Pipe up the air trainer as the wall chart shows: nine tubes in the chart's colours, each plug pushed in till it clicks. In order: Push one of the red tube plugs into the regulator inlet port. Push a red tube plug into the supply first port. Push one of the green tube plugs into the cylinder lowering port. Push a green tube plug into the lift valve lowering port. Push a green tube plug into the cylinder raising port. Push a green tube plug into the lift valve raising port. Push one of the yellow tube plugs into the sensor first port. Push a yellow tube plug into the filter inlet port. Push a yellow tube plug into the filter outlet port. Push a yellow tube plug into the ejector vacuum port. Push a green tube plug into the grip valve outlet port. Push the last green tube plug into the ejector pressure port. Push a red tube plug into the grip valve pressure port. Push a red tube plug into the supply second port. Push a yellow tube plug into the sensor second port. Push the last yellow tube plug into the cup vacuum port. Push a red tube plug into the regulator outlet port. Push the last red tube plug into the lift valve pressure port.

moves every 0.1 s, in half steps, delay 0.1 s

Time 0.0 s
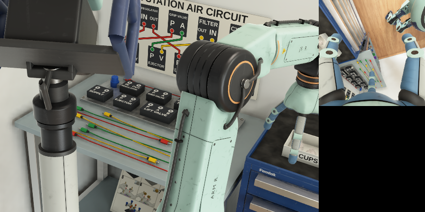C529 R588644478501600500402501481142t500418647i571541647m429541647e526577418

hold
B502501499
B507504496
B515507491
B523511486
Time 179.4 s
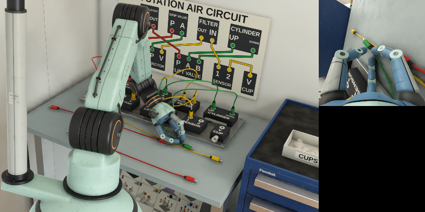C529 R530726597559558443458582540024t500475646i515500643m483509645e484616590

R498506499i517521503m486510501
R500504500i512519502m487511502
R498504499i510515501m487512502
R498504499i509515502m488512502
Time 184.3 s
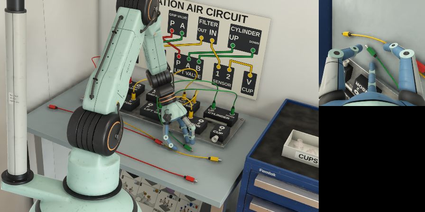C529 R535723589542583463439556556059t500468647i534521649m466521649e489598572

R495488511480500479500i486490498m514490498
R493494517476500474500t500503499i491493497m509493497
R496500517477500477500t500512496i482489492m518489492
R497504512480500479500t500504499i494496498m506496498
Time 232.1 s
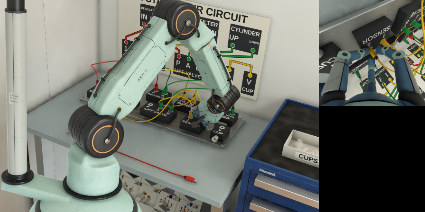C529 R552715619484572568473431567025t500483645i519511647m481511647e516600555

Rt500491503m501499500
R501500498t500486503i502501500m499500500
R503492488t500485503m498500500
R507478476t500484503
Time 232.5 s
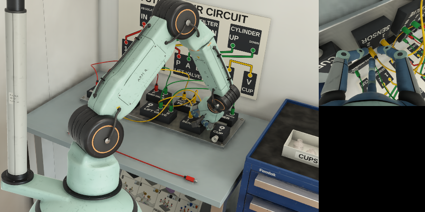C529 R552714619484572568473431567027t500482645i520512647m480512647e515600555

R510454454t500487503
R511432435499502502500t500495501
R485422437494514513500t500505500
R456426448489528527500t500508499
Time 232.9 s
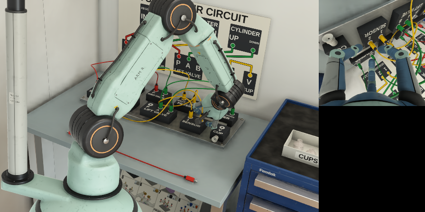C529 R554705610485572568474431567041t500466648i522513647m478513647e511593548

R433446471487538537500
R422470493486540541500
R417486509485542543500
R412496515482544544500
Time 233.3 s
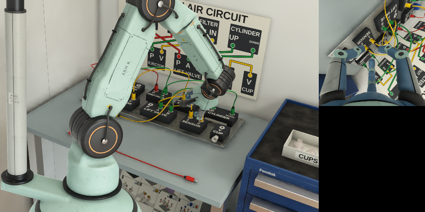C529 R541693602484574565509435576036t500473647i522513647m478513647e496583540

R413502518482542544500
R412506522482542544500
R413510525483542542500
R412512527483544542500
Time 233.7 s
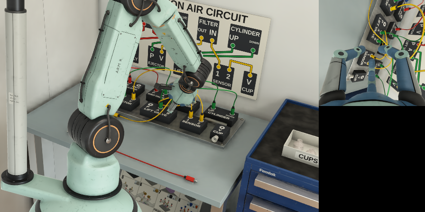C529 R519694607480577561557459571036t500474647i522513647m478513647e483579539

R412512527482544541500
R412512527481546543500
R415514529482546541500
R418516529483546539500
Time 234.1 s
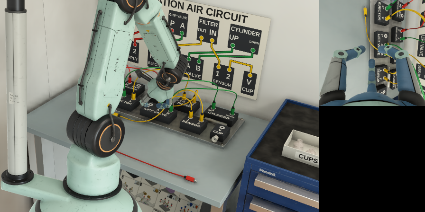C529 R502696612477579557584486553036t500474647i522513647m478513647e479578539

R420516528483546539500
R424514526483546539500
R429514526483548539500
R434516525484548538500
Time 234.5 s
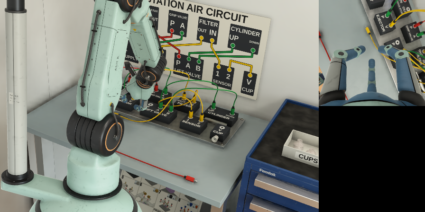C529 R484700618474579555596518520036t500474647i522513647m478513647e476579541

R440516524485548536500
R448514523485548536500
R452514521485550536500
R459516518488550535500
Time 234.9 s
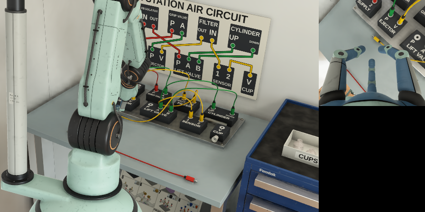C529 R471703623472579555588544481036t500474647i522513647m478513647e475580545

R465516520490550537500
R473518522490550537500
R482524526490548537500
R489530534491548535500
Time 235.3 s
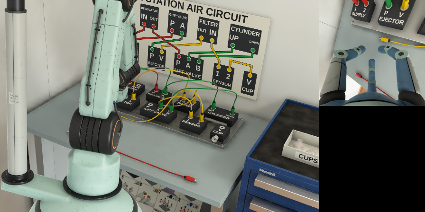C529 R463707628473576559559561447036t500474647i522513647m478513647e474582551

R503536546495536525500
R516540552499522516500
R522534546
R520522531501500498500
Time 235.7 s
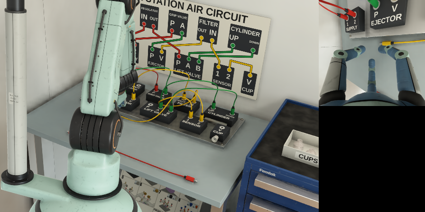C529 R463714637474574562528567432036t500474647i522513647m478513647e475589564

R512510515
R504504505
hold
hold
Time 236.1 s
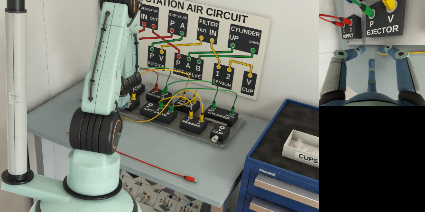C529 R466718642474574562529567432036t500474647i522513647m478513647e477592568

R505512503
R507524507
R505526506
R502520504
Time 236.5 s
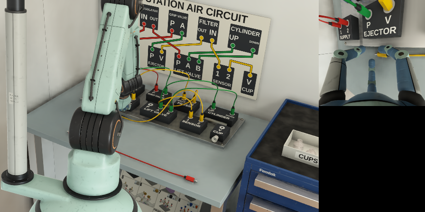C529 R467721643474574562529567432036t500474647i522513647m478513647e478595572

R502514501
R500510500
R497514493i501501500
R495518487
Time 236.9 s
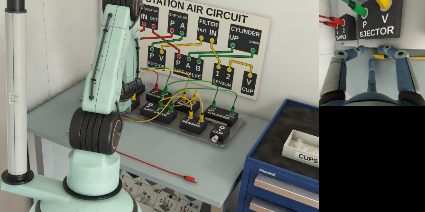C529 R467724643475574562529567432034t500474647i521510646m478513647e478596573

R492514483500494500500i503504501
R493506478500488500500
R493502471499480502500i501502500
R494502467499476502500i500503501m499503501
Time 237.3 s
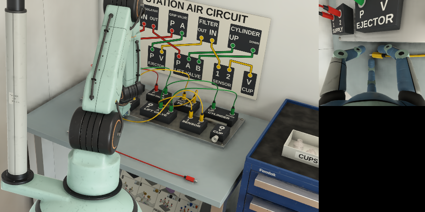C529 R465726639471574561533568434034t500474647i523511646m479511646e479597574

R494502462500472500500
R495502461500468500500m498504501
R495502461499466502500i500504501
R498502460499466502500
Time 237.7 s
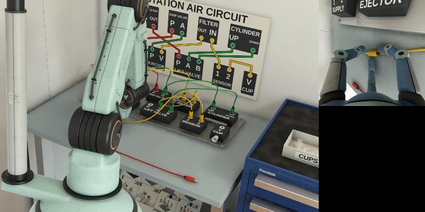C529 R464726629456574552549568445035t500474647i523511647m479511646e483597573

R500502461500466500500m498504501
R500502464498466499500
R500504468497470501500i499504500
R501504477497478501500
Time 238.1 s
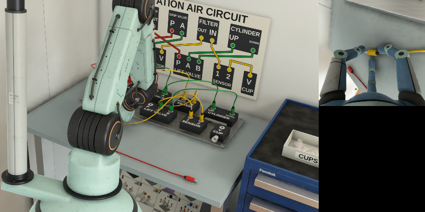C529 R463726622447574541560567456035t500474647i523512647m479512646e486597572

R501500488m497504501
R501496498500496500500t500502499i499502500m499502500
R501488503t500507498i493497498m507497498
R505482503501498503500t500515494i484489492m517490492
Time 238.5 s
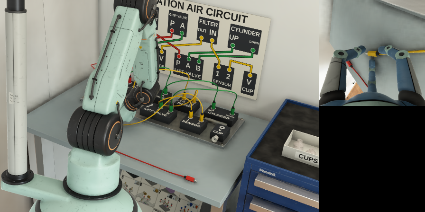C529 R464725620444574537563567460035t500475647i521514646m478514646e487597571

R517482500505486511500t500521490i476484485m526484485
R531488497509474518500t500497501i504501502m497501502
R538496494510470524500i511506507
R535500495510472521500t500488506
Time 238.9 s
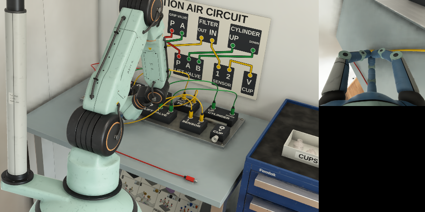C529 R469721619430565531559576474015t500482644i513507644m487507644e495601572

R525502495506480516500i506504503
R514502497505488511500
R506502499504494505500
hold
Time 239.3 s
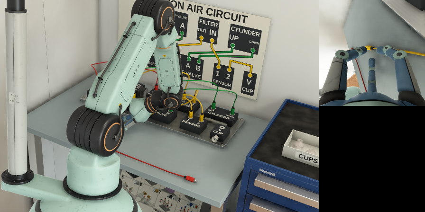C529 R472722618422558525555582483028t500478647i519511647m481511646e500606575

R500500500
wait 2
R489500502500490500500
R475500505500480500500
R466502508498472499500
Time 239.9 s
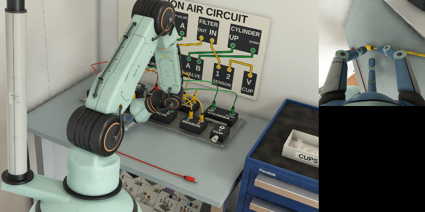C529 R472722618421558523556582485028t500478647i519511647m481511646e500606576

R461504507498468499500
R462506506500472500500
R466510504500480500500
R478514500500490500500
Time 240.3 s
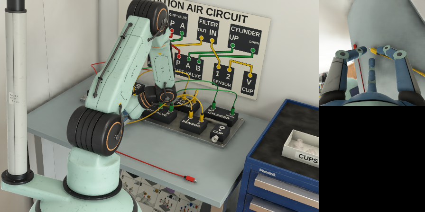C529 R464722619419558505558581497028t500478647i519511647m481511646e496609581

R491516499
R498514499
R500514500t500505500i496498500m504498500
R500512500
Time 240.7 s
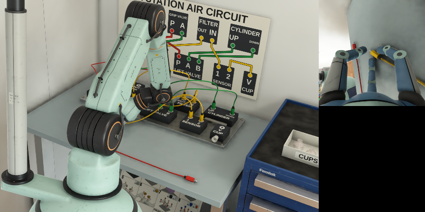C529 R461725619419558501558581500028t500478647i519511647m481511646e495612583

R500512500t500505500i496499500
Rt500505500i496500501m504500501
Rt500502500i498502501m502502501
Rt500506497i492499497m508500497
